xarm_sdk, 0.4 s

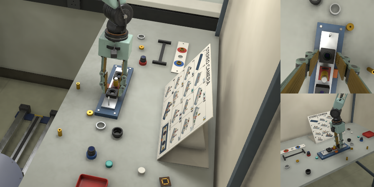R 641 257 866, 0 -14 -99, -100 0 0, 54. Base. Camera 889 -829 1851, -9 74 -67, 98 19 8
arm.set_servo_cartesian([640.5, 256.7, 866.0, -179.8, -8.3, -90.0])
arm.set_gripper_position(259)
base.move(0.0, 0.0, 0.0)

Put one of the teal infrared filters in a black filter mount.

arm.set_servo_cartesian([641.5, 296.6, 901.6, -179.8, -6.8, -88.1])
arm.set_gripper_position(206)
